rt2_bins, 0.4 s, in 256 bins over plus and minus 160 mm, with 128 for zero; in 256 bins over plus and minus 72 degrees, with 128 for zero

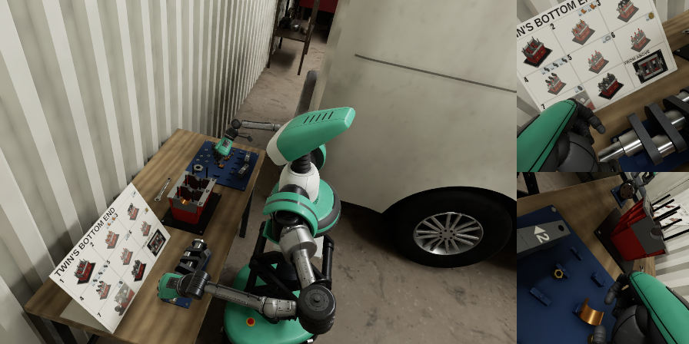R 461 -367 39, 29 -1 -96, 0 100 -1, 19, tips 17 23 106, 17 70 107, 6 44 74, -10 40 66, -22 39 59. L 359 414 96, 0 -25 -97, -100 1 0, 25, tips 15 -19 125, 15 -74 125, 7 -43 74, -10 -40 66, -21 -39 59. Base. Camera 96 935 1112, 9 -77 -63, -96 -23 14

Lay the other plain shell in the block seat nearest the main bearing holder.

0 128 129 109 130 126 129 204 128 128 128 128 128 128 128 128 128 128 128 128 128 128 128 128 128 128 128 128 128 189 128 128 128 128 128 128 128 128 128 128 128 128 128 128 128 128 128 128
